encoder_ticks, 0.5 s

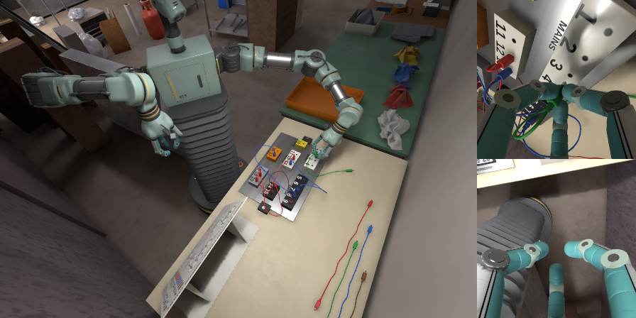R joints 126 30 -104 105 -93 106 -54, 436 -119 401, 0 0 -100, 0 -100 0, 23, tips 0 -19 146, 17 9 147, -17 10 147. L joints 76 71 -102 65 -73 81 55, 455 495 87, 8 -51 -86, -13 85 -52, 10, tips 0 16 146, 12 1 143, -11 -1 143. Torso joints 439. Base. Camera 973 30 947, -59 9 -80, 29 95 -10
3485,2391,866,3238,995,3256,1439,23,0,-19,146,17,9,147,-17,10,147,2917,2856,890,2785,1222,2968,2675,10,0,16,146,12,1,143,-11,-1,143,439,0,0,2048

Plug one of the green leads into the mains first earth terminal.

3485,2390,866,3237,995,3256,1439,23,0,-19,146,17,9,147,-17,10,147,2907,2852,892,2780,1228,2959,2672,0,0,16,146,-5,2,135,4,2,135,439,0,0,2048
